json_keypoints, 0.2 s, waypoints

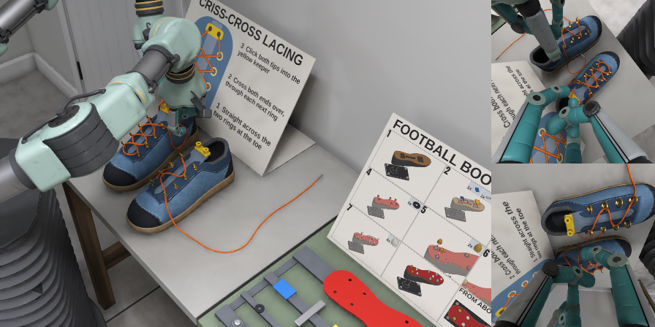R 544 107 176, 4 20 -98, -100 5 -3, 30, tips 0 24 115, 19 11 147, -20 11 146. L 495 211 205, 6 -44 -90, -90 -42 14, 21, tips 0 -28 102, 12 -7 147, -12 -6 147. Base. Camera 543 -878 1000, 9 71 -70, 99 -13 0
{"right": {"points": [539.2, 83.8, 294.0, 568.8, 105.9, 177.1, 518.8, 108.6, 175.7], "thumb": [0.0, 24.0, 114.7], "index": [19.3, 11.2, 146.5], "middle": [-19.6, 11.4, 146.5]}, "left": {"points": [487.7, 263.6, 312.6, 476.8, 202.4, 208.0, 513.5, 219.6, 202.1], "thumb": [0.0, -28.2, 102.4], "index": [12.1, -6.8, 146.9], "middle": [-11.7, -6.3, 146.7]}, "base": [0.0, 0.0, 0.000]}

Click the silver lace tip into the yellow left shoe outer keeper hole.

{"right": {"points": [531.6, 94.2, 291.7, 557.1, 108.7, 172.6, 508.4, 120.8, 174.3], "thumb": [0.0, 24.0, 114.8], "index": [19.5, 11.2, 146.5], "middle": [-20.2, 11.1, 146.5]}, "left": {"points": [531.5, 284.3, 334.8, 501.9, 232.7, 228.6, 538.0, 249.8, 218.3], "thumb": [0.0, -28.2, 100.5], "index": [12.0, -6.9, 146.9], "middle": [-11.6, -6.3, 146.7]}, "base": [-0.1, 0.0, 0.000]}
